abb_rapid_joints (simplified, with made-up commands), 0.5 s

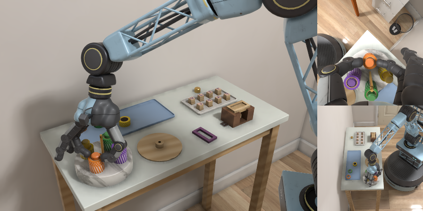R joints 3 20 0 102 21 58 -9, 700 54 81, 6 30 -95, 100 -8 4, 32, tips 0 -29 158, 30 94 176, 0 26 161, -30 94 176. Torso joints 272. Camera 368 702 676, 19 -83 -52, -98 -22 -1
MoveAbsJ [2.8,19.5,0.1,101.8,20.8,57.6,-9.4], v10, fine, tool0;
g_MoveTo 32.4;
Set_thumb [0.0,-29.3,158.1];
Set_index [30.3,93.7,176.5];
Set_middle [0.0,26.4,160.7];
Set_ring [-30.3,93.5,176.4];
Set_torso [271.6];

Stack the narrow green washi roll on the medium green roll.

MoveAbsJ [2.1,17.5,-0.8,100.9,20.5,59.1,-4.3], v60, fine, tool0;
g_MoveTo 41.2;
Set_thumb [0.0,-34.0,158.1];
Set_index [30.3,112.5,166.4];
Set_middle [0.0,30.9,160.6];
Set_ring [-30.3,109.4,168.3];
